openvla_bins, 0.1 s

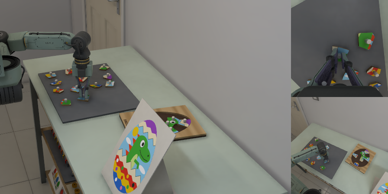R -274 -17 1945, -2 88 47, -100 -1 -3, 9. Base. Camera 1766, 2 -88 -47

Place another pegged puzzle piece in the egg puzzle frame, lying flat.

132 123 123 128 125 127 1 128 128 128
